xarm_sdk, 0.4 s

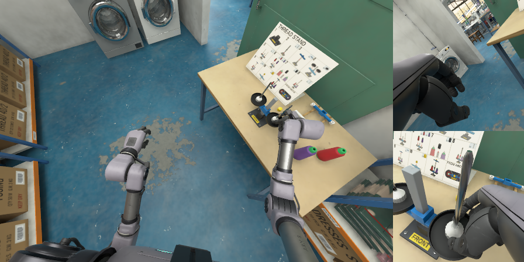R 622 -365 111, 26 38 -89, 73 -68 -8, 13, tips 14 27 124, 22 66 125, 5 43 67, -12 41 59, -27 38 54. L 408 291 120, 42 6 -90, -90 -4 -43, 25, tips 15 -27 124, 22 -67 125, 5 -67 125, -11 -40 66, -27 -38 59. Base. Head 9 67. Camera 218 9 738, 39 6 -92, 16 -99 0
right.set_servo_cartesian([622.0, -365.3, 110.8, -175.1, -27.0, 44.5])
right.set_gripper_position(115)
right.move_thumb(13.5, 26.9, 123.7)
right.move_index(22.2, 66.5, 125.3)
right.move_middle(5.0, 43.3, 67.1)
right.move_ring(-11.5, 40.9, 58.5)
right.move_little(-27.2, 37.8, 54.1)
left.set_servo_cartesian([408.3, 290.9, 119.6, -154.7, 2.0, -86.4])
left.set_gripper_position(218)
left.move_thumb(14.5, -27.0, 124.2)
left.move_index(22.2, -66.8, 125.3)
left.move_middle(5.0, -66.5, 125.4)
left.move_ring(-11.3, -40.2, 66.2)
left.move_little(-27.0, -37.6, 59.2)
base.move(0.0, 0.0, 0.0)
head.move(9.2, 66.6)

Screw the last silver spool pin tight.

right.set_servo_cartesian([620.6, -361.3, 111.1, -175.4, -26.7, -0.9])
right.set_gripper_position(0)
right.move_thumb(17.7, 36.8, 122.0)
right.move_index(21.2, 55.5, 122.4)
right.move_middle(5.0, 44.4, 63.2)
right.move_ring(-11.5, 41.7, 56.5)
right.move_little(-27.3, 39.3, 51.4)
left.set_servo_cartesian([408.5, 290.7, 119.9, -154.6, 1.9, -86.4])
left.set_gripper_position(217)
left.move_thumb(14.6, -26.9, 124.2)
left.move_index(21.9, -66.8, 125.3)
left.move_middle(5.0, -66.6, 125.3)
left.move_ring(-11.6, -40.8, 65.6)
left.move_little(-27.1, -37.5, 59.3)
base.move(0.0, 0.1, 0.0)
